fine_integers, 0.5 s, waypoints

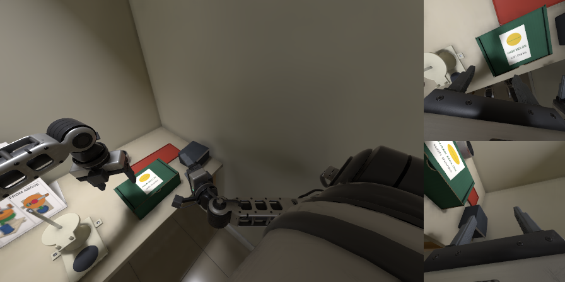R 434 -188 173, 99 -9 -12, 12 -1 99, 80. L 497 21 187, 10 -5 -99, -37 -93 1, 80. Base. Head -38 40. Camera 107 -52 579, 60 -47 -64, -61 -79 0
43390,-18764,17285,13421,12286,10857,7996,49702,2080,18705,30496,-5842,1722,7983,0,0,0,-6619,6980

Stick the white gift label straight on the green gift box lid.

43393,-18796,17256,13415,12311,10878,7996,49711,2596,19045,30524,-5840,1677,7983,-5,1,-4,-6615,6983
